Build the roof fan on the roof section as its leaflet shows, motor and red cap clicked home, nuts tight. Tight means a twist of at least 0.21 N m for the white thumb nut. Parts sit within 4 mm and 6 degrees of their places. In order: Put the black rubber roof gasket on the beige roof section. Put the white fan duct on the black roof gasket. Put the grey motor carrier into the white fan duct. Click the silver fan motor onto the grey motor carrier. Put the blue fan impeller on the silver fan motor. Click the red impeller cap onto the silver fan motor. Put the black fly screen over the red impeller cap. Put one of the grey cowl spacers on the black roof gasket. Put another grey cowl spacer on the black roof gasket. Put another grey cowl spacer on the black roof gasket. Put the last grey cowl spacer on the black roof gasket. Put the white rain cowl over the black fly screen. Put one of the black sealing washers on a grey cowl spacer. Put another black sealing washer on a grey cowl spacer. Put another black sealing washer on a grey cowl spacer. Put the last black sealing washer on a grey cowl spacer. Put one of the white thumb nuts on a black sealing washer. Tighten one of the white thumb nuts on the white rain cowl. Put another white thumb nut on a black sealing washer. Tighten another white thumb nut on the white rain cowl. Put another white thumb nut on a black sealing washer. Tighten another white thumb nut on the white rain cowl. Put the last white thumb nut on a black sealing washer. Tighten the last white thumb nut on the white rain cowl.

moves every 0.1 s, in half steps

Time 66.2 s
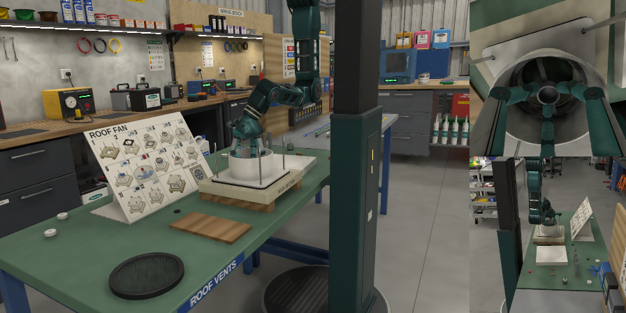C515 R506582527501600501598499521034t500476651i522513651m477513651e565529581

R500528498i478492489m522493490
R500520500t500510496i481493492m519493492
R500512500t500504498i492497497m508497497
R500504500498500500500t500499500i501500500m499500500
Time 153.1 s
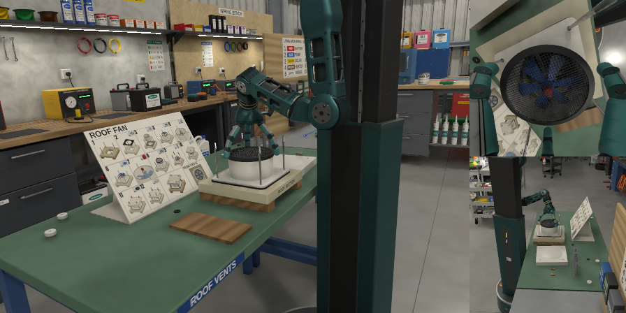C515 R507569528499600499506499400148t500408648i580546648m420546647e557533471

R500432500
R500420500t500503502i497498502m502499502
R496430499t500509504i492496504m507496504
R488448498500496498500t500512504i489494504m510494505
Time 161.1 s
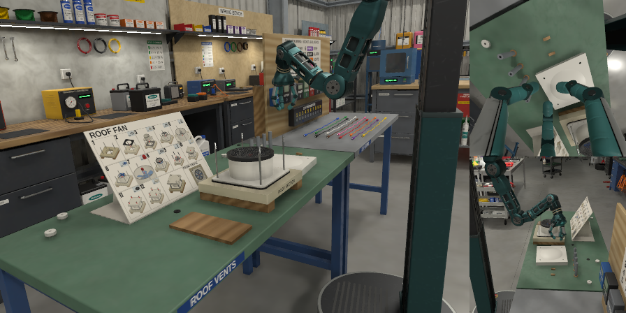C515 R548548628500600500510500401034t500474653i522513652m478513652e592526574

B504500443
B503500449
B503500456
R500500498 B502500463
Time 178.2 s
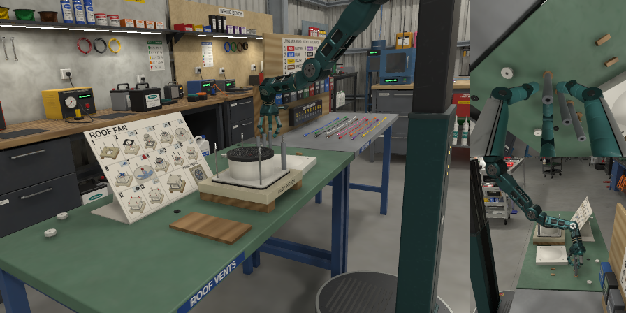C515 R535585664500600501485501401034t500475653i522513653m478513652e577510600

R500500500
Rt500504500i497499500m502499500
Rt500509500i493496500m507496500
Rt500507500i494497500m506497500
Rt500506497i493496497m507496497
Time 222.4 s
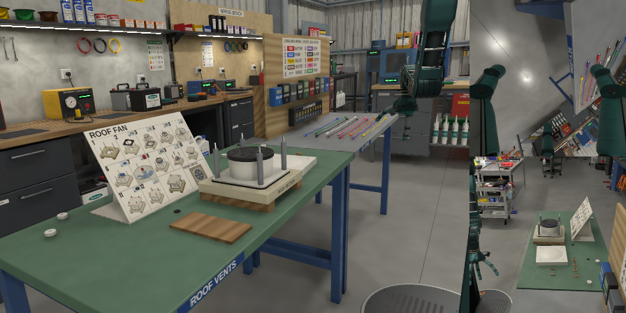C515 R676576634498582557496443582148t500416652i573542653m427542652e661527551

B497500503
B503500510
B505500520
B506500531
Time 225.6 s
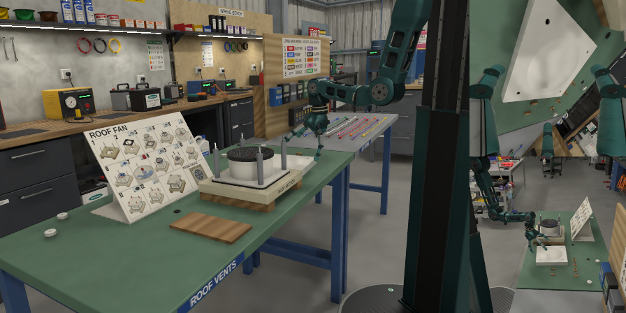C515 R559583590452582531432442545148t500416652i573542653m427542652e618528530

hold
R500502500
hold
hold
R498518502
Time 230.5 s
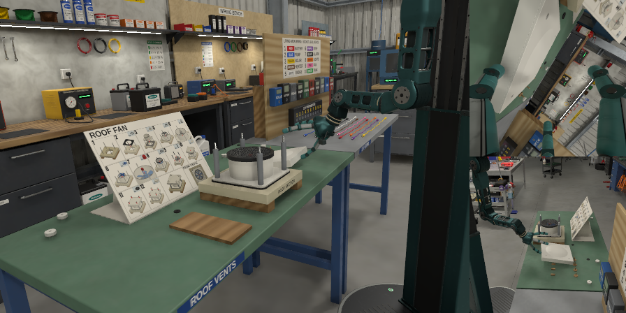C515 R556575593417536543469407518146t500414652i569540654m432539654e630530515

R499492506511500516500t500519505i482489504m518490504
R499490506513500517500t500522505i483490502m517490502
R496492509513500517500t500517503i491495500m509495500
R496492511513500517500t500517502i491495499m509495499
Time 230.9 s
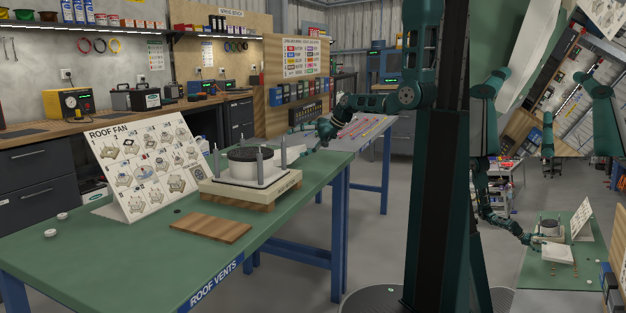C515 R558574592415528544476404514107t500426655i548528658m452528658e632530512

R494492513513500517500t500514500i496498498m504498498
R494494513513500517500t500516499i492495497m508495497
R494494513513500517500t500515498i493496496m507496496
R494494513513502517500t500498498i513507496m487507496
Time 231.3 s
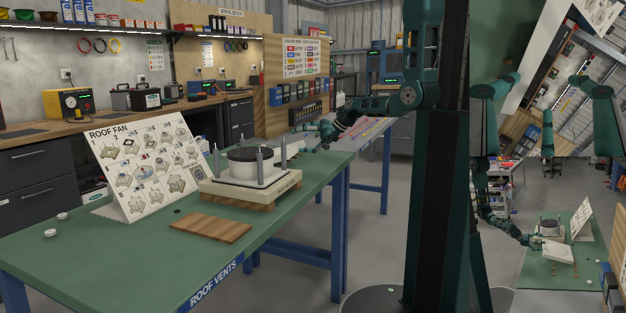C515 R558574591413518545484402510082t500444653i540523655m460523655e633530509

R494494511512502514500t500502499i507504498m493504498
R495498507510500514500t500494500i511506499m489506499
R497496508512500514500t500500499i502501499m498501499
R497496508512502514500t500499500
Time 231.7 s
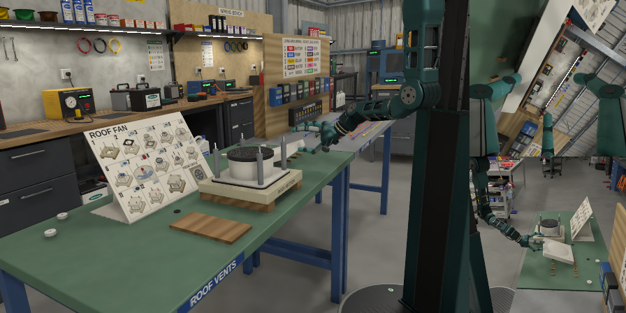C515 R559573591412509546493400505098t500442652i550529653m450529653e633530508

R494496509510502514500i498499500m502499500
R494498509510500514500t500503501i497498500m503498500
R494496509510500514500t500508501i491495500m510494500
R494496511510500514500t500512500i484491498m516491498
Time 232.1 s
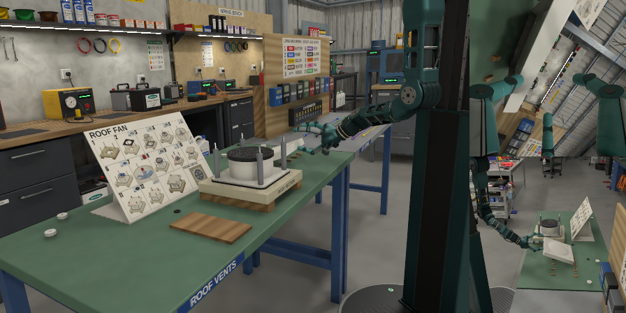C515 R559573591411500546501400501089t500448652i546527653m454527652e633530508

R494498509510502514500t500510500i485491498m515491498
R495498507508502512500t500500501i496498500m503498500
R497498504508500512500t500498501m498501501
R497498504508500512500
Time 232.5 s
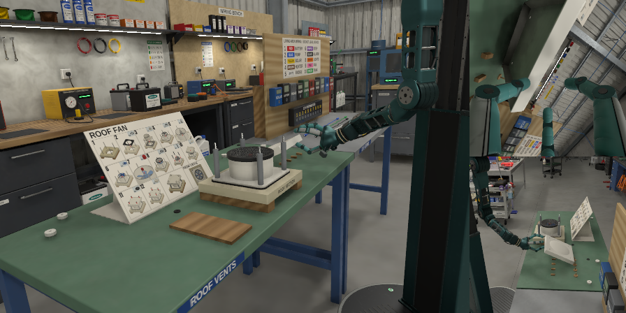C515 R559572592412490546509401496067t500457652i536521652m464521652e632530510

R497500504508500512500t500502501i499499501m501499501
R495500503508500512500i496498500m504498500
R495500503506500511500t500507499i488493497m512493497
Rt500513497i480489494m519489494
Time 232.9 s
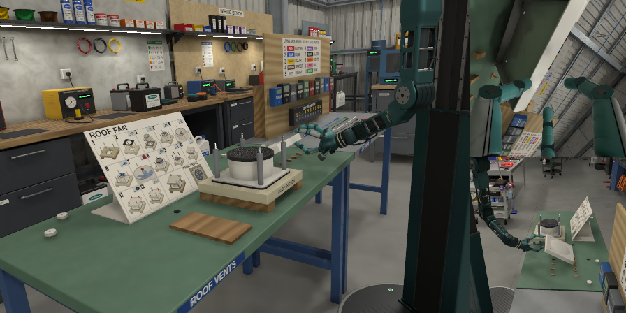C515 R559573592413481546517402491059t500462652i533519652m467519652e631530512

Rt500498501i502501501m498501501
Rt500494502
Rt500490502i512507503
R500498500t500492502
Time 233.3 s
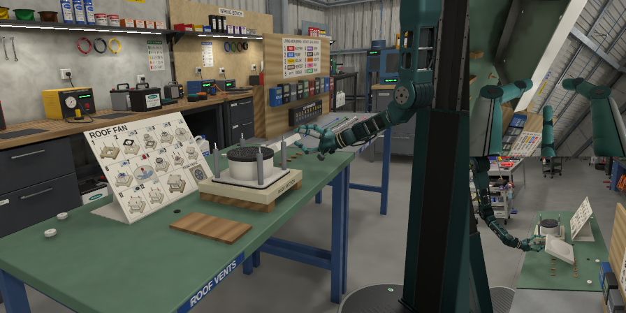C515 R559572592413480546518402491060t500462652i533519653m467519653e631530513

Rt500494501m498501500
Rt500495501
hold
Rt500499500i499500500m501499500
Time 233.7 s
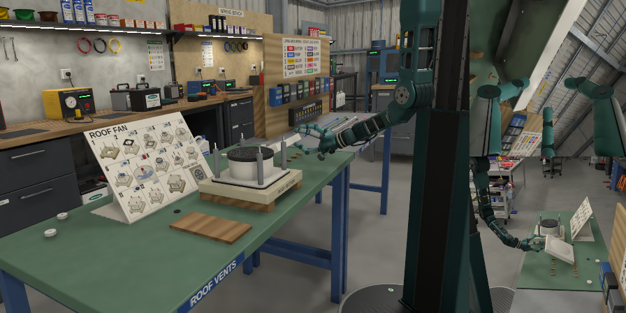C515 R559572592413480546518402491066t500456653i535520652m465520653e631530513

R496502499t500506499i495497499m506497499
R494504501502500502500t500509498i492495498m508495498
R489504504504502503500
R487504506504502503500t500502500i502501501m497502501
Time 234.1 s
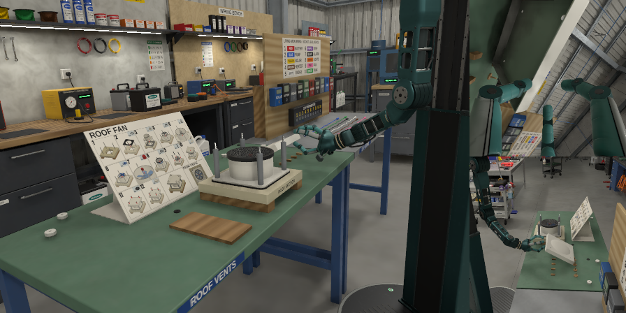C515 R558573593414478546519402490054t500461652i530517651m471517651e630530514

R486504508501500504500
R484504507501498506500t500499501i501501501m499501501
R485504505504498509500t500502500i501500500m499500500
R487504506506500511500t500501500i498499500m502499500
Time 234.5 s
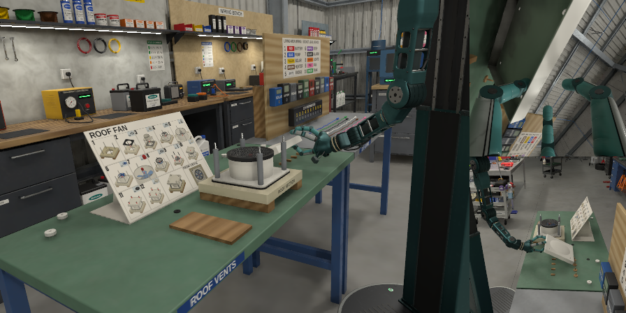C515 R554574594415473545524404487057t500461653i531518652m469518652e628530520

R486506508503500505500t500506498i493496498m507496498
R484510509499500496500t500512497i485491495m516491495
R482514511496500491500t500508498i491495497m509495497
R482514509494500489500t500504500i497498500m504498500
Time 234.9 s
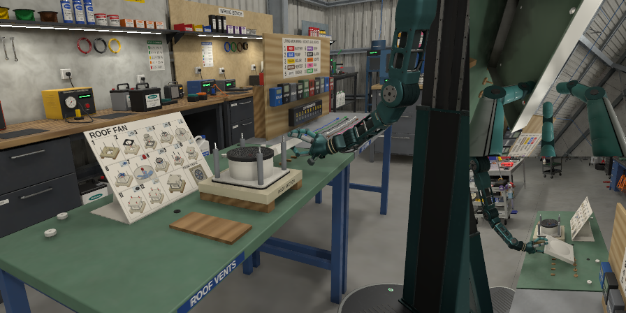C515 R551576596415474545523404487034t500471650i520512649m480512649e626529524

R486512508493500484500t500501501i500500501m500500501
R493510503489500482500t500502501
R498508502489500480500t500503500i498499500m502499500
R500508500489500480500t500503500i497499500m502499500
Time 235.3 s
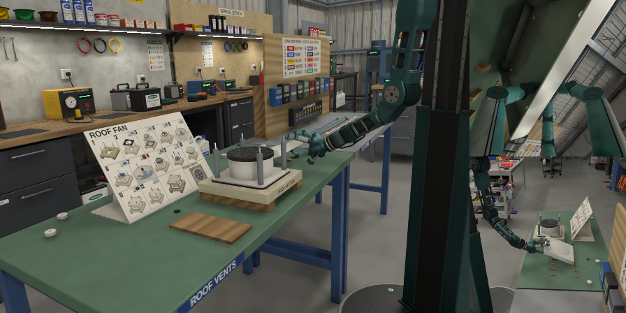C515 R549579597412488546510401494033t500473651i520512650m480512650e627530522

R500508502492502486500t500503500m502499500
R500508502497502493500i498499500m502499500
R498506502499500496500t500503500i498499500m503499500
R498506502i498499500
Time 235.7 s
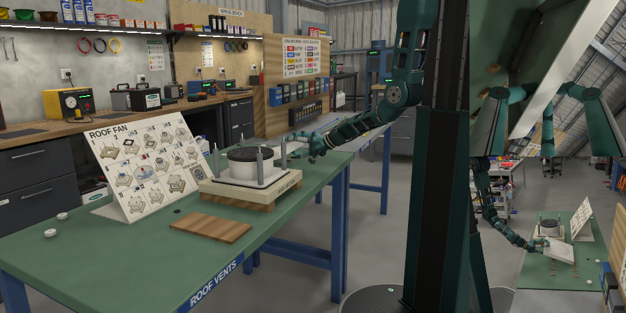C515 R549581597412497547503400498027t500475651i518510650m482510650e627530521

R500506502498500498500t500503500i498499500m502499500
R500506500497500495500t500503500i497498500m502499500
R500504500m502499500
R500506500498500498500t500504499i497498499m504498499
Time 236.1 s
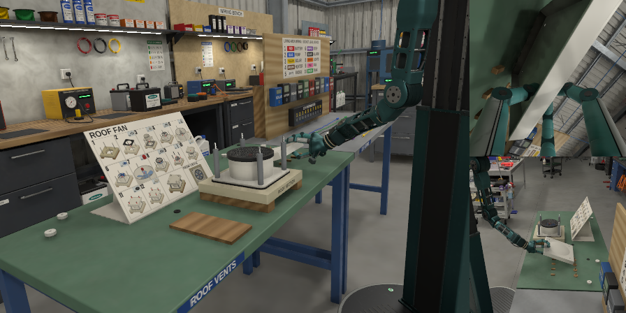C515 R549582597412499547500400499022t500478651i515509650m484509650e627530521

R500504500498500498500t500505498i496497498m505497498
Rt500506498i495497498m505497498
Rt500506498i495497498m505497498
R500500500t500506498i495497498m505497498
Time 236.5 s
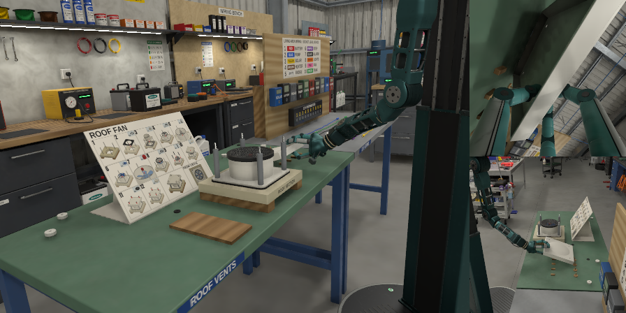C515 R549583597412501547499400500013t500481650i511506648m489506649e627530521

Rt500506498i495497498m505497498
Rt500507498i495497498m505497498
Rt500507498i494497498m505497498
Rt500508497i493496497m506496497
Rt500509496i492495496m508496496
Rt500510496i491495495m509495495
Rt500511495i490494494m510494494
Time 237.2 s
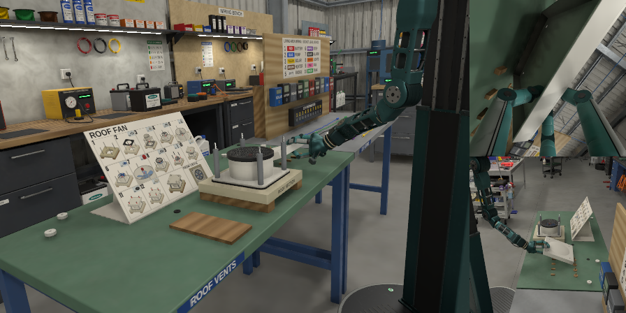C515 R549583597412501547499400500003t500486650i506504648m494503648e627530521

Rt500512495i489493493m511494493
Rt500513494i487493492m512493492
Rt500514493i486492491m513492491
R500496500t500515492i485492490m514492490
R500478500t500516492i484491489m515491489
R500456498t500517491m516491488
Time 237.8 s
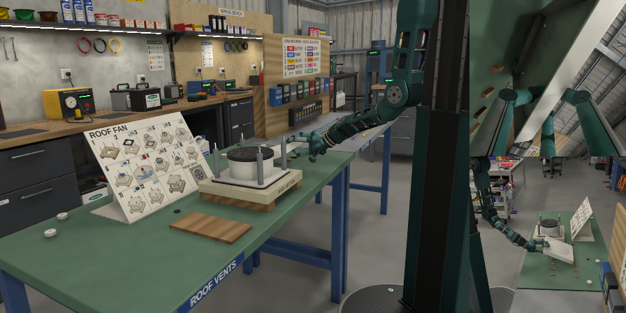C515 R549580597412501547499400500002t500486650i506503648m494503648e627530520

R499432496i483490488m517490488
R496410491502500502500
R488402475505500505500
R481404460507500507500
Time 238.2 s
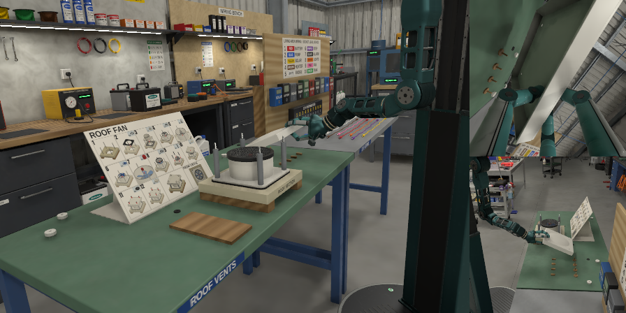C515 R547561593412500547499400499002t500486650i506503648m494503648e632530512

R478406451506500509500
R477406449506500509500
R476412443508500510500
R475422436508500510500
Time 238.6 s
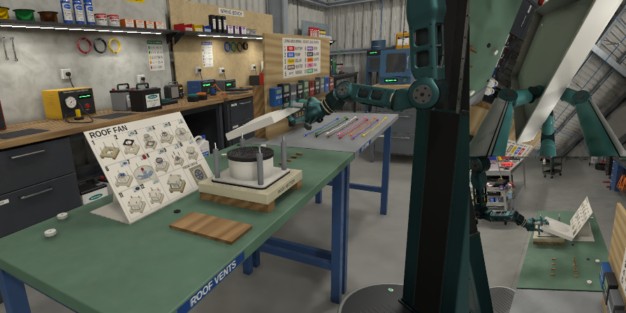C515 R542542581412494548503400494002t500486650i506503648m494503648e639529506

R472446422510500512500
R468472409512500514500
R469488401511500516500
R472492397509498516500
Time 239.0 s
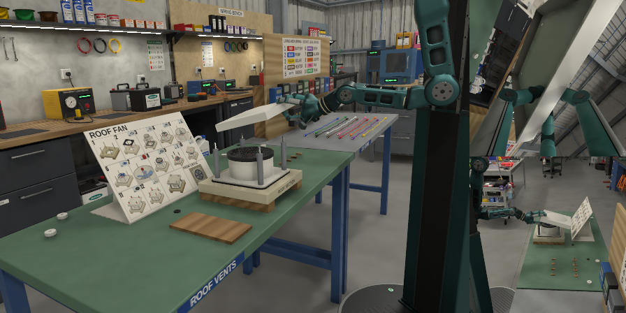C515 R536536564413484548511401487002t500486650i506503648m494503648e648528507

R474494396509498516500
R478494396509498518500
R480494397507496520500
R484498401507498518500
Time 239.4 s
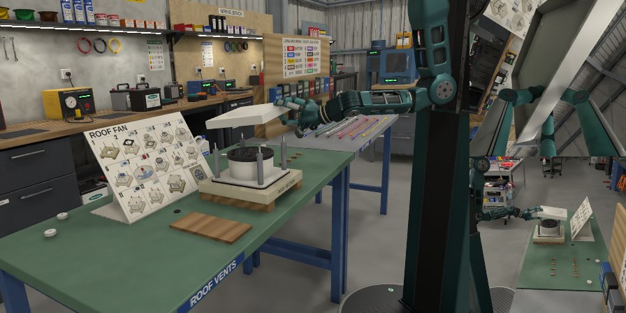C515 R531535538416470545523405481002t500486650i506503648m494503648e650528517

R489512417505498515500
R492532433504498513500
R496556455502498511500
R497568471
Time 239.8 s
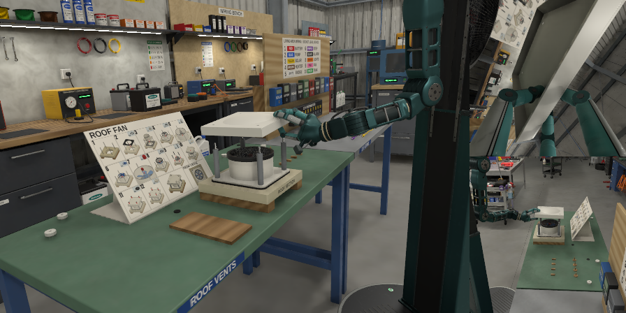C515 R529542526418463543530407479002t500486650i506503648m494503648e642529520

R499560484501500504500
R499542492
R500522498
hold
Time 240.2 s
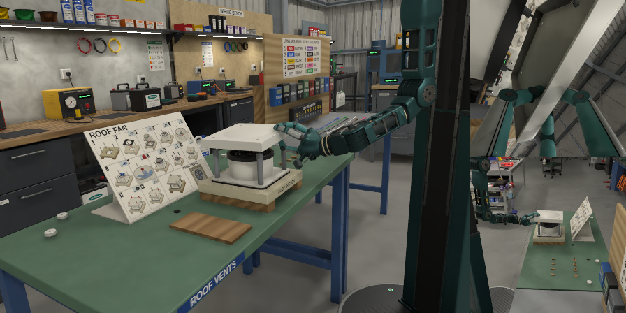C515 R529552523418462543532408478002t500486650i506503648m494503648e637530519

hold
R502498500500500502500
hold
R500498500
hold
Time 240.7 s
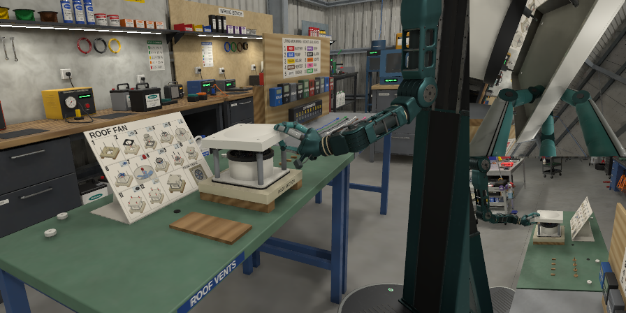C515 R529552523418462543532408478002t500486650i506503648m494503648e637530519

R500502502499500504500
R502506502499500506500
R502508502499500506500
R502510502499500506500
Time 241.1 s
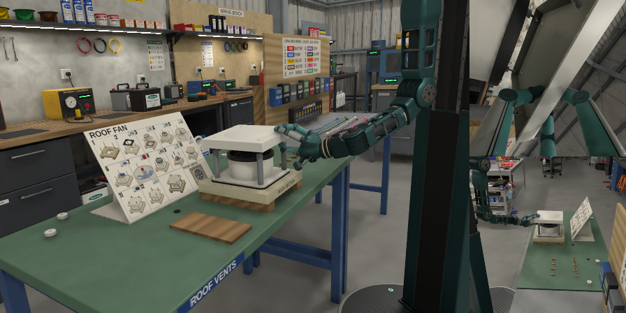C515 R529554524419460543534408479002t500486650i506503648m494503648e636530518

R502510502499500506500
R502508502499500506500
R502508502497500504500
R502510502497500504500
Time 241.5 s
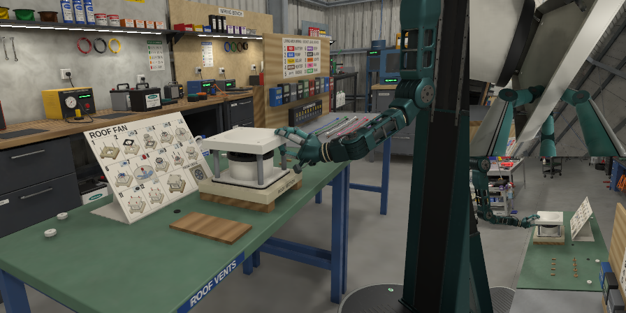C515 R530557524420459544536409481002t500486650i506503648m494503648e635530517

R502510500
R500510500499498504500
R500508500
R500508500
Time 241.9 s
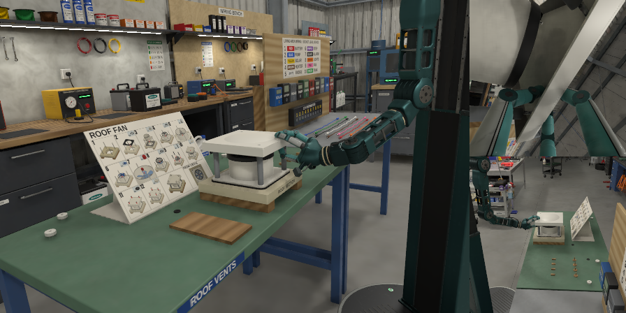C515 R530559524420458544537409482002t500486650i506503648m494503648e633530517

R500508500
R500510500
R502510500
R502510500
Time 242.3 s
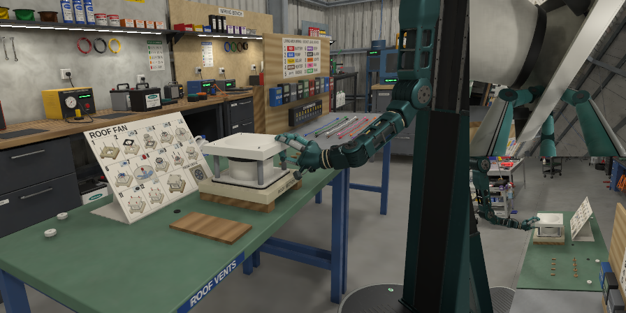C515 R530562524420458544538409482002t500486650i506503648m494503648e632530516

R500508500
R500508500
R500508500
R500508500
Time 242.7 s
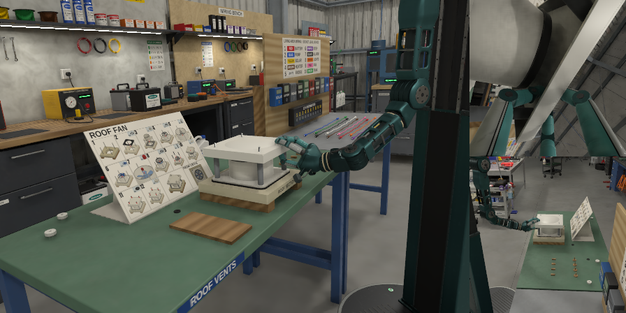C515 R530564524420458544538409482002t500486650i506503648m494503648e630530515

R500504500
hold
hold
hold
hold
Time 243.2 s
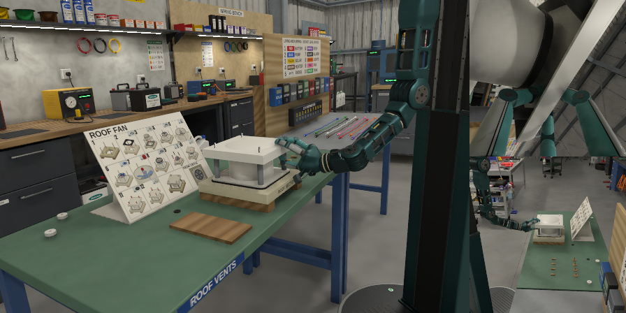C515 R530564524420458544537409482002t500486650i506503648m494503648e629530515

R502500498499506496500t500515492i485492489m515491489
R503500494498514489500t500508496i494497496m506497496
R507502493498514491500t500497501i508504503m492504503
R507502493499508496500t500493502i512507504m488507504
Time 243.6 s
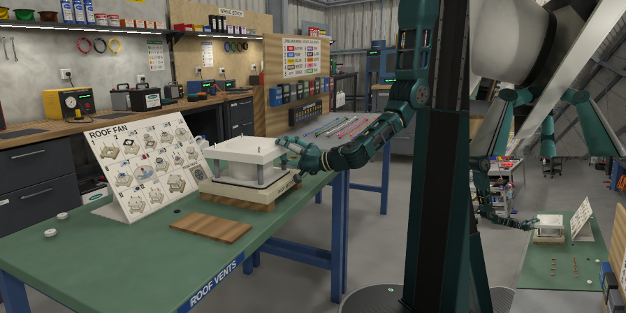C515 R530564524421463549532407481003t500486651i506504649m494504649e629530515

R509504494t500492502i514508504m486508504
R511504494t500491502i513508503m487507503
R511504494t500496501i506504501m494503501
R509504496t500494500i505503500m495503500
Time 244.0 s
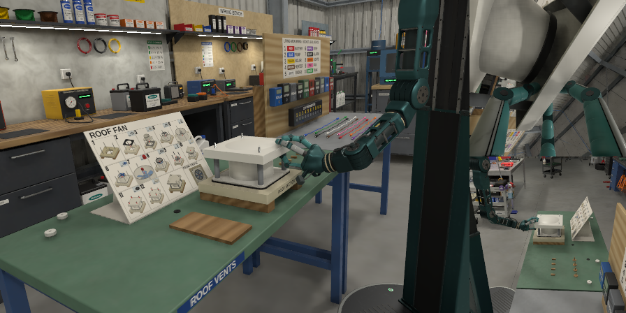C515 R533565522422464551530407480033t500476653i522513653m478512653e629530515

R509504496t500497499
R507502495t500493500i505503500m495503500
R507502495t500497500i503501500m497501500
R507504495t500493500i506503500m494503500
